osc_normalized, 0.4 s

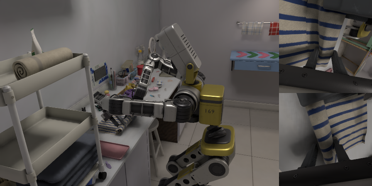R 411 19 792, 42 -2 -91, 91 -6 42, 42. L 420 117 801, -68 4 -74, -73 4 68, 33. Base. Camera -159 1219 1492, 35 -86 -37, -93 -36 -6

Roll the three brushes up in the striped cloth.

[0.020, 0.012, -0.013, -0.039, -0.374, -0.012, 0.31, 0.000, 0.000, 0.000, 0.000, 0.000, 0.000, 0.58, 0.000, 0.000, 0.000]
